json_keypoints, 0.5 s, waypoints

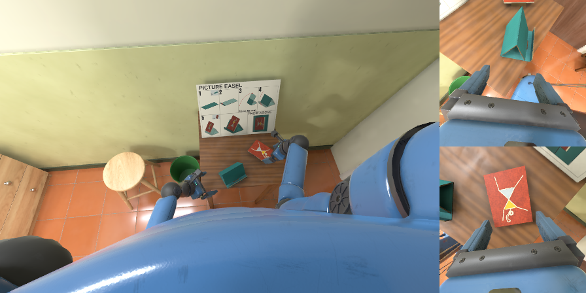R 437 -351 806, 26 23 -94, 65 -76 0, 94. L 336 -4 834, 24 -64 -73, -94 -35 0, 94. Base. Camera 92 -12 1701, 44 -8 -89, -19 -98 0
{"right": {"points": [406.1, -378.2, 918.5, 399.6, -308.0, 805.9, 474.1, -394.3, 805.6]}, "left": {"points": [307.2, 72.8, 921.1, 282.4, -24.2, 833.8, 389.2, 15.6, 833.6]}, "base": [0.0, 0.0, 0.000]}

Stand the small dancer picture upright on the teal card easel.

{"right": {"points": [411.5, -369.5, 892.6, 405.7, -300.4, 779.3, 480.2, -386.6, 780.3]}, "left": {"points": [307.2, 72.8, 921.0, 282.5, -24.2, 833.7, 389.2, 15.6, 833.5]}, "base": [-0.1, 0.1, 0.000]}
